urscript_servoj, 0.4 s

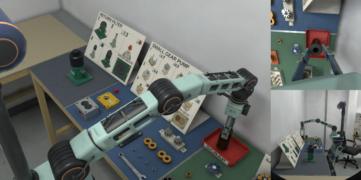R joints 15 62 0 43 1 76 60, 687 -173 127, 0 2 -100, 97 26 0, 49. Torso joints 396. Base. Camera -185 -542 1080, 51 56 -65, 74 -67 0
servoj([0.2663, 1.0767, 0.0052, 0.7464, 0.0144, 1.3246, 1.0400])
rq_move(165)
set_torso([0.396])
set_base([0.000, 0.000, 0.0000])

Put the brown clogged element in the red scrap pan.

servoj([0.2667, 1.0914, 0.0059, 0.7427, 0.0147, 1.3175, 1.0338])
rq_move(183)
